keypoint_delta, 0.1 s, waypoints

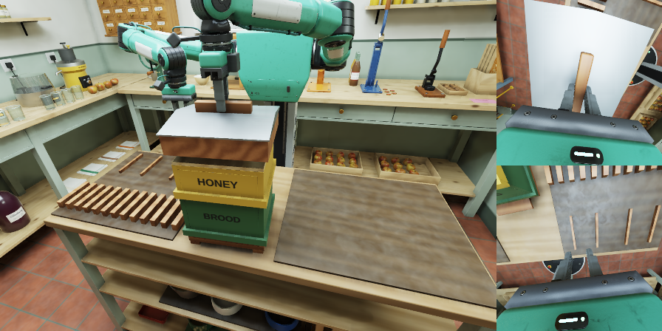R -253 325 876, 0 100 0, -98 0 21, 28. L -68 185 582, 1 100 0, 20 0 98, 20. Camera 587, -2 52 85, 100 4 0

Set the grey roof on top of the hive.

R500500500499500500499500500 L498524501496500481504500519
